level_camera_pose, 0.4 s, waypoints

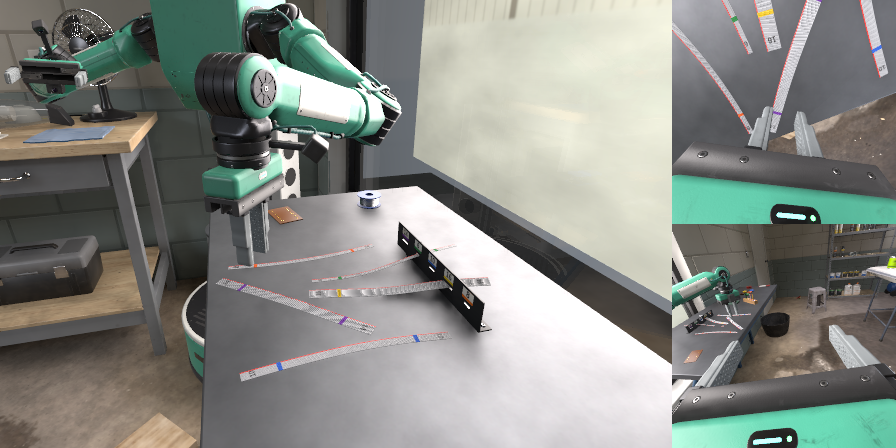R -613 63 895, 39 10 -92, -91 -9 -39, 110. L -113 250 478, -1 100 1, -35 0 -94, 28. Camera 1173, 0 41 91, 100 1 0
R347516474539510408409491461110 L472563370499600501465500406028

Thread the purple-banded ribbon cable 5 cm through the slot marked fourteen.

L506566352499600500456500410028
